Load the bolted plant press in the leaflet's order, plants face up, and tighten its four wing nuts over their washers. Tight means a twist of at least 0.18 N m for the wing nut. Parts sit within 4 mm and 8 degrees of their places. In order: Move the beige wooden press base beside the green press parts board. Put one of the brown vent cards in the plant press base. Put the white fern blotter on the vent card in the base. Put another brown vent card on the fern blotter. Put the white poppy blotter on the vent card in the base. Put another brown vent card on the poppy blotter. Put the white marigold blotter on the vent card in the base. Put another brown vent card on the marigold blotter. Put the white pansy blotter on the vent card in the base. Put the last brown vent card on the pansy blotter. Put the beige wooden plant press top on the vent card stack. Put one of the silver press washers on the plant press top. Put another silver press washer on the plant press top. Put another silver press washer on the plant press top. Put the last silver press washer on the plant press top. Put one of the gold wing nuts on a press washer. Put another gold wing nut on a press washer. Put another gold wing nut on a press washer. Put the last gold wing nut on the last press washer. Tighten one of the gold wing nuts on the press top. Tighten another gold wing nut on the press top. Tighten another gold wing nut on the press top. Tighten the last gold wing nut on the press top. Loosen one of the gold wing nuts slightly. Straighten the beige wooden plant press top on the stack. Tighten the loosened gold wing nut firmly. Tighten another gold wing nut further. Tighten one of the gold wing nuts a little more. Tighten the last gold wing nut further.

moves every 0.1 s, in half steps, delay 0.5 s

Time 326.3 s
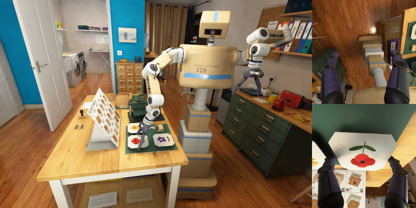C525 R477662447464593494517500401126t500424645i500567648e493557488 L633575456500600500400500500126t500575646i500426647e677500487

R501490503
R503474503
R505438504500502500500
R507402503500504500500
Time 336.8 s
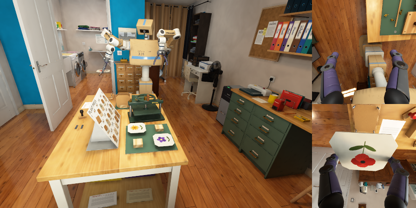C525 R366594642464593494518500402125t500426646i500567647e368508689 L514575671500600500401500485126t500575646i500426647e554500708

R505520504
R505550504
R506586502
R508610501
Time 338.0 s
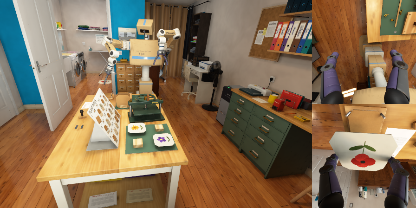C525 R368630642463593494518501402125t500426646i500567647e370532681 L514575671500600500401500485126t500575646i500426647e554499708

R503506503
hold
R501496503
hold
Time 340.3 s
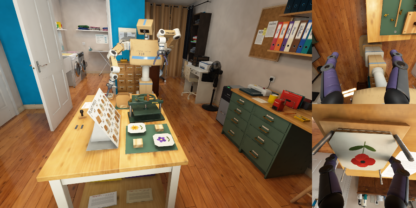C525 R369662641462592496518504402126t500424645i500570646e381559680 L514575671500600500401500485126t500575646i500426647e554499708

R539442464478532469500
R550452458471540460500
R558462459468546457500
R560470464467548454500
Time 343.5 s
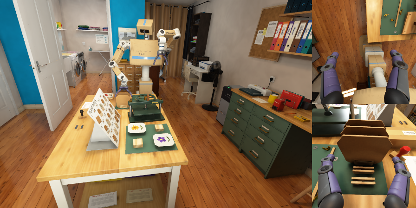C525 R423649604513550414401501485126t500419642i500581643e378592704 L514575671500600500401500485126t500575646i500426647e553500708

Rt500495499i500496502
Rt500499501i500489505
Rt500506503i500482506
Rt500510503i500485504
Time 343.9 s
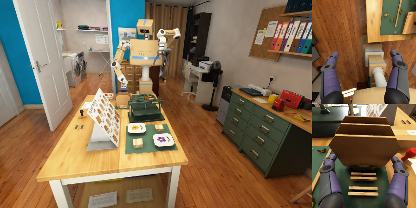C525 R424652598513549414401501485126t500428646i500573646e385593701 L514575671500600500401500485126t500575646i500426647e553500708

Rt500515505i500484502
hold
hold
Rt500512504i500482503
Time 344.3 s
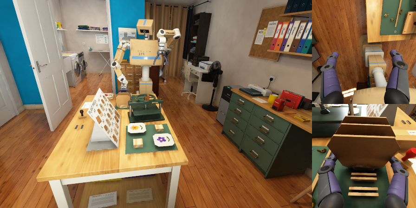C525 R424652598513549414401501485126t500425645i500569648e385593701 L514575671500600500401500485126t500575646i500426647e553500708

hold
R499490502
R499482502
R498460504501498503500
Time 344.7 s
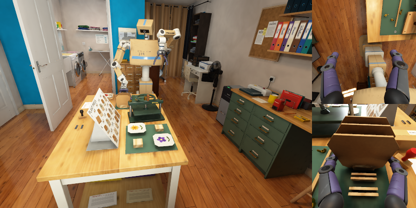C525 R424652598513549414401501485125t500427646i500569647e385593701 L514575671500600500401500485126t500575646i500426647e553500708

R494442508504494506500
R479434520512484518500
R463440532522472531500e419444486
R448448543530462543500e421430481
R441462549535458547500e445430475
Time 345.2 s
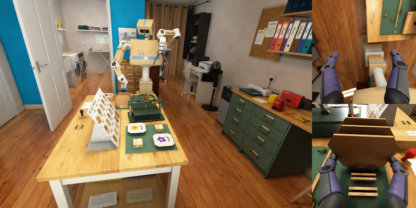C525 R424651598513549414401501485125t500426646i500568647e384592701 L514575671500600500401500485126t500575646i500426647e553500708

R436470550538456550500e466432471
R436480550538456550500e488438465
R438486552540456551500e503442460
R437490554540456551500
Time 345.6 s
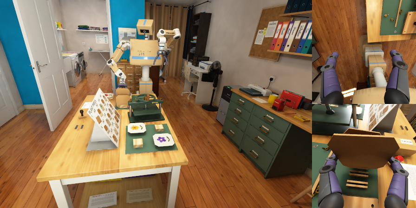C525 R420640602516558420404491474125t500426646i500568647e370586700 L514575672500600500401500485126t500575646i500426647e553500708

R438494552540458551500
R438498552539458553500
R439504553539458553500e538460459
R439510553538458550500e539458462
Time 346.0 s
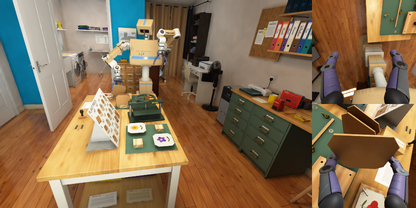C525 R408635612513579440423470444125t500426646i500568647e361573696 L514575671500600500401500485126t500575646i500426647e554499708

R439514553538458550500e540458465
R437520554536458549500e543468468
R438526552532462548500e543482474
R444530548528468542500e540498482
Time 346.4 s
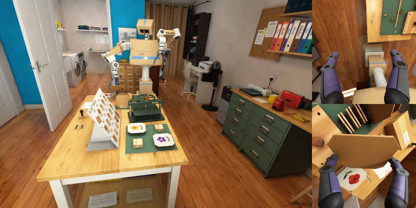C525 R394635622497593464456466417125t500426646i500568647e363564690 L514575671500600500401500485126t500575646i500426647e553500708

R454530539523474533500e536506487
R466526531518480525500e530508491
R479514520510488513500e520506493
R491508511504494506500e516500493
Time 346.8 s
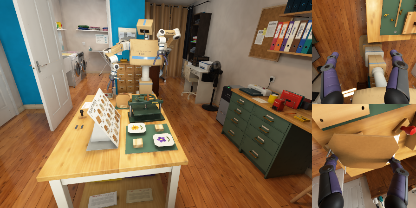C525 R379640634469594484498482402125t500426646i500568647e370556683 L514575671500600500401500485126t500575646i500426647e553500708

Re512500496
hold
hold
hold
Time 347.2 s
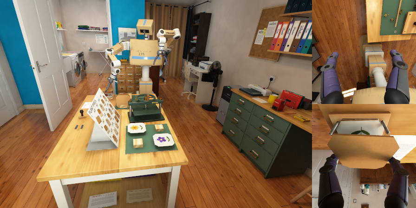C525 R370645641453588490516498401125t500426646i500568647e374556681 L514575671500600500401500485126t500575646i500426647e553500708

hold
hold
hold
R500496504
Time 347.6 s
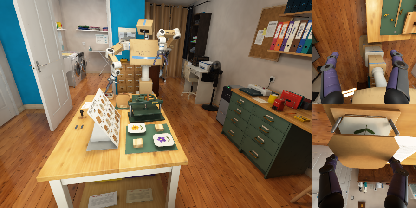C525 R369647642451587491518500402125t500426646i500568647e375556681 L514575671500600500401500485126t500575646i500426647e553500708

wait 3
R503500503502502501500
R502504501503502499500
R502512501503502499500
R502518501503502499500e524506495
R501530503
R502536501
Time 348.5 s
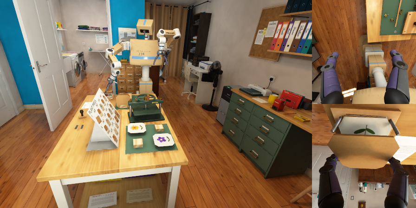C525 R369647642451587491518500402125t500426646i500568647e376556681 L514575671500600500401500485126t500575646i500426647e553500708

R500544504
R502542505t500509503i500487503
R500528504t500503501i500496501
R503512503t500499500i500501500
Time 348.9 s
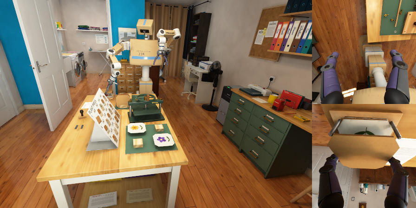C525 R369651641452587494517502401125t500426646i500568647e379558680 L514575671500600500401500485126t500575646i500426647e553499708

Rt500497499i500503501
Rt500495498i500504500
R501492503t500491495i500510496
R501482503t500496497i500508496
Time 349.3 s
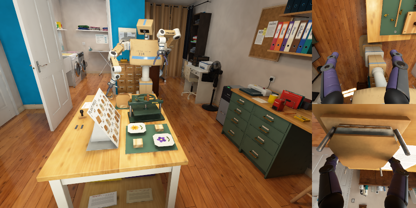C525 R369659641451587494516503401126t500426646i500569647e383563681 L514575671500600500401500485126t500575646i500426647e553500708

R499458502
R498430504501498498500i500502499
R493400501502496496500e458426491
R488380502500496496500e461400490
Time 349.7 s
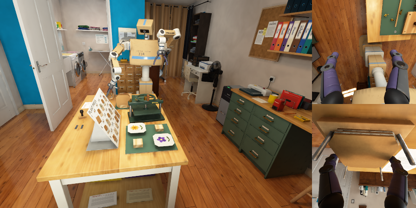C525 R369661642452587494517502401126t500422644i500574646e383564681 L514575671500600500401500485126t500575646i500426647e553500708

R484368502502494494500e462386497
R483364504502494494500e467378508 Le498502499
R481364505503492493500e469386518
R481364503503492493500e471388529
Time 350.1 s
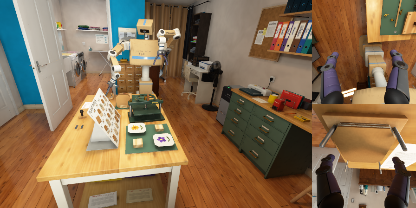C525 R369654641452588493517502402126t500419642i500580643e379559681 L514575671500600500401500485126t500575646i500426647e553500708

R481370503503492493500e478404532
R482376501503494493500e486414533
R488404504502496494500e496434526
R492432503502496496500e506452518
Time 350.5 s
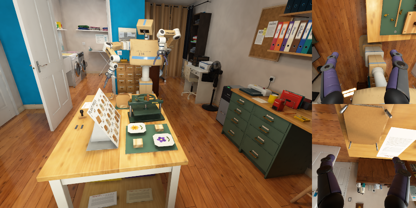C525 R365626641457590490523501403126t500419642i500581643e367531683 L514575671500600500401500485126t500575646i500426647e554499708

R497460501
hold
R501494503
hold
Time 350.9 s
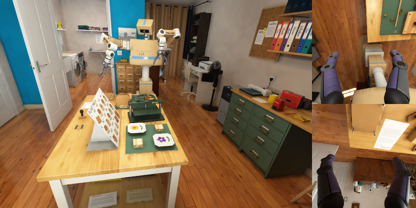C525 R362603641462592489528500404126t500419642i500581643e362516688 L514575672500600500401500485126t500575646i500426647e553499708

hold
hold
B501505500
B502515499
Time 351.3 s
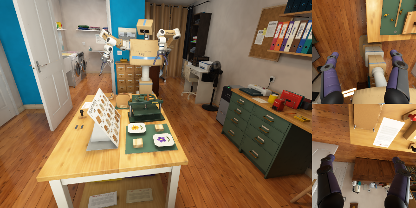C525 R361594641464593489530500405126t500419642i500581643e362510692 L514575672500600500401500485126t500575646i500426647e553500708

B504526498
B506536497
B507546497
B508554496
B510561496
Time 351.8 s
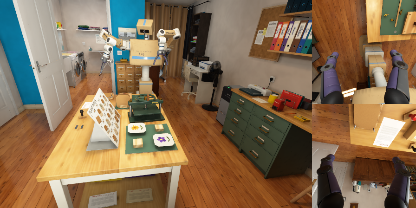C525 R361595641464593489530500404126t500419642i500581643e365510691 L515575671501600500401501485126t500575646i500426647e556500708

B511566496
B511570495
B511570495
B511570495
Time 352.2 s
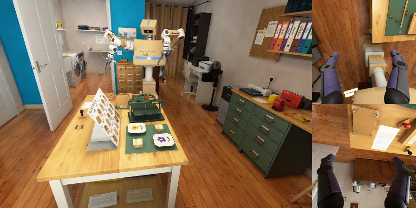C525 R375594641464593489529500404126t500419642i500581643e377510692 L528575671500600500401500486126t500575646i500426647e569500707

B511568496
B510564496
B509558496
B508551496
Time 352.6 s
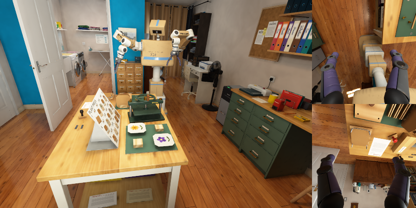C525 R400594642464593490528500404126t500419642i500581643e403510693 L554575670500600500401500487126t500575646i500426647e594500706

B506541497
B504531498
B503521499
B502510499
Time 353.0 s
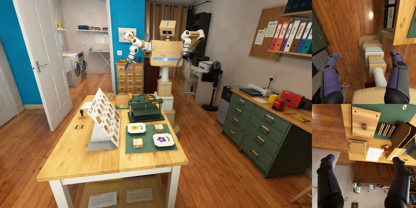C525 R426594643463593490527500404126t500419642i500581643e429510693 L581575668500600500401500489126t500575646i500426647e621500704

B503503500
B506502500
B510503499
B515505498
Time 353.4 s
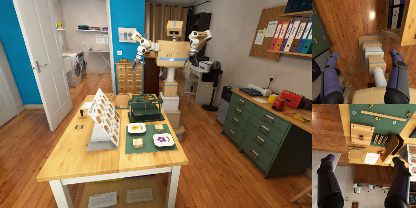C525 R444594643463592491526500403126t500419642i500581643e447510694 L598575667500600500401500490126t500575646i500426647e638500702

B520506498
B525508498
R501496503 B529509498
B533511497
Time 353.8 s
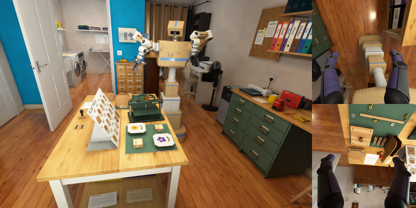C525 R445594642464593491526500403126t500419642i500581643e450510693 L600575667500600500401500490126t500575646i500426647e641500701

B536512497
B540513497
B541513497
B543514497
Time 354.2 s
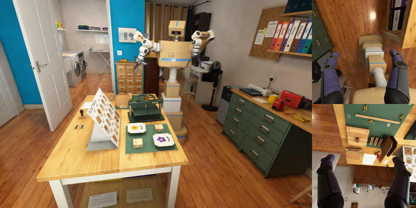C525 R449594635463593491525500403126t500419642i500581643e453510686 L603575659500600500400500490126t500575646i500426647e644500693

B544515497
B546516496
B547515496
B546515496
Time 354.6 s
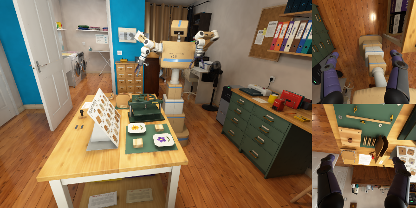C525 R454594622463593491524500403126t500419642i500581643e459510673 L609575644500600500400500491126t500575646i500426647e650500679

B545515497
B544515497
B541513497
B538513497
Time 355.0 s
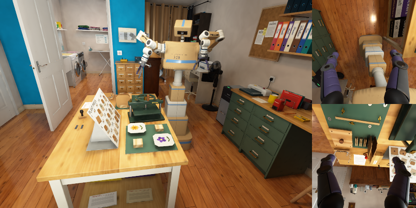C525 R461594604463593492523500403126t500419642i500581643e467510652 L616575624500600500400500492126t500575646i500426647e659500656

B536512497
B533511497
B530510497
B525508498
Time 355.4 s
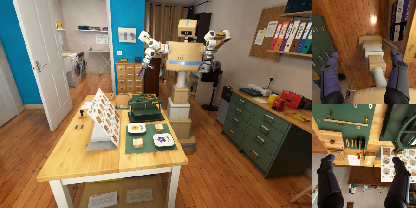C525 R467594589463593492522500403126t500419642i500581643e472510640 L622575608500600500400500493126t500575646i500426647e664500642

B522507498
B516505499
B511504499
B506502500
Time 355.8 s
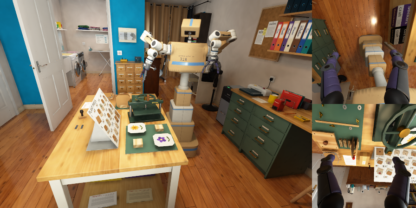C525 R471594576463593492522500402126t500419642i500581643e477510626 L627575593500600500400500494126t500575646i500426647e669499626

B503501500
B504500500
B508500499
B513500499
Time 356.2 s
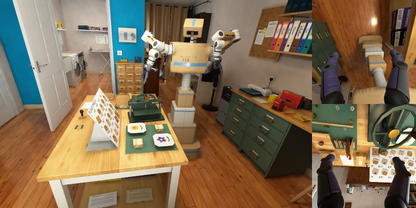C525 R474594567463593492521500402126t500419642i500581643e480510618 L630575584500600500400500494126t500575646i500426647e673499617

B518500498
B523499498
B527499498
B531499498
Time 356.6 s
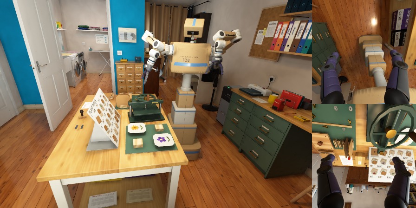C525 R475594566463593492521500402126t500419642i500581643e481510615 L631575582500600500400500494126t500575646i500426647e673500614

B535500497
B538500497
B541499497
B543499497
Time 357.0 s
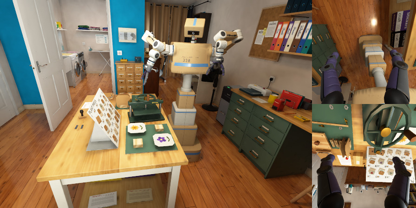C525 R475594559463593493521500402126t500419642i500581643e482510609 L631575575500600500400500495126t500575646i500426647e673500607

B545499497
B545499497
B545499496
B545499496
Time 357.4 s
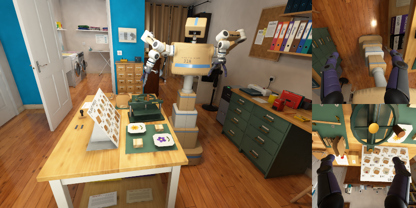C525 R474594544463593493520500402126t500419642i500581643e482510592 L630575559500600500400500496126t500575646i500426647e673500589

B545499497
B543499497
B541500497
B539500497
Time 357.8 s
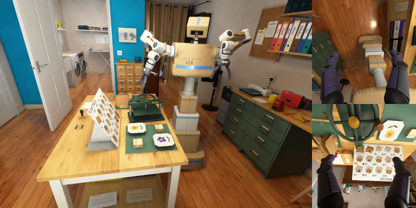C525 R474594529463593493519500402126t500419642i500581643e481510579 L630575543500600500400500496126t500575646i500426647e673500575

B536499497
B532499497
B529499498
B524500498
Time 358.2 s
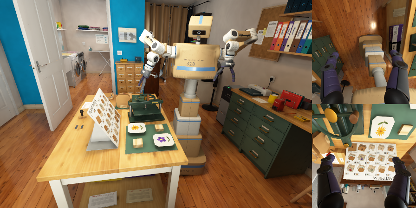C525 R473594510463593494518500402126t500419642i500581643e481510559 L629575522500600500400500497126t500575646i500426647e673500552

B520500499
B515500499
B510499499
hold
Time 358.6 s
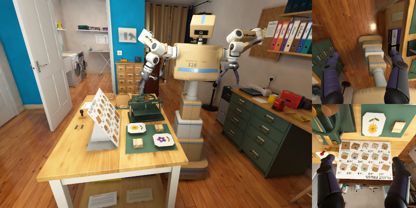C525 R472594498463593494517500401126t500419642i500581643e480510549 L629575509500600500400500498126t500575646i500426647e672500540

hold
hold
hold
hold
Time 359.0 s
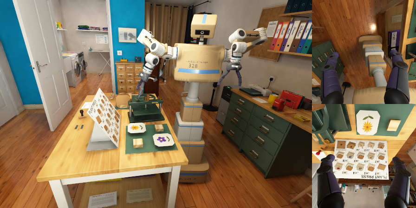C525 R472594490463593494517500401126t500419642i500581643e480510541 L628575501500600500400500499126t500575646i500426647e672499532

hold
hold
hold
hold
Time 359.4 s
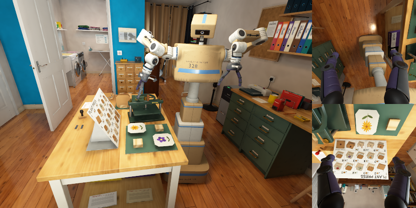C525 R471594490463593494517500401126t500419642i500581643e480510540 L628575500500600500400500499126t500575646i500426647e672499530

hold
hold
R502522501
R501550498
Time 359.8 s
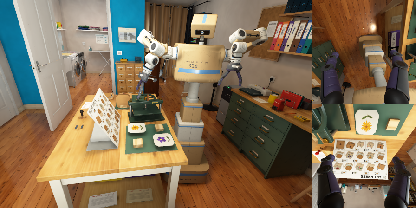C525 R472594489463593494517500401126t500419642i500581643e480510540 L628575500500600500400500499126t500575646i500426647e672500530

R499588497
R500608496
R500624496e501588472
R500624496e502602475
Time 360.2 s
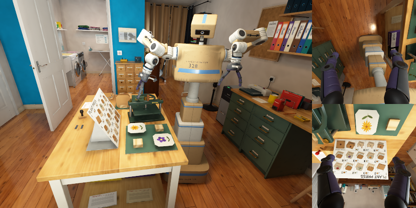C525 R472594490463593494517500401126t500419642i500581643e480510540 L628575500500600500400500499126t500575646i500426647e672500530

R499622497e503604482
R499616497e512600487 Le494500500
R501604498e516586492
R501582498e517572496
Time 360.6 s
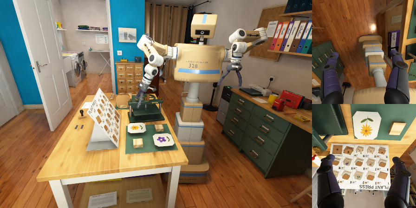C525 R471614488463593495516501401126t500419642i500581643e481519535 L628575500500600500400500499126t500575646i500426647e672500530

R502556501
R502536501
R502514501
hold
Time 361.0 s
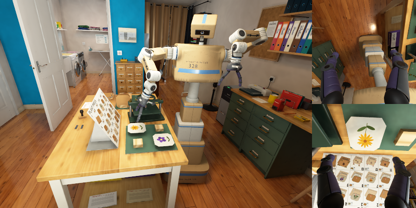C525 R470639487463593495516501401126t500419642i500581643e482539531 L628575500500600500400500499126t500575646i500426647e672500531

hold
hold
hold
hold
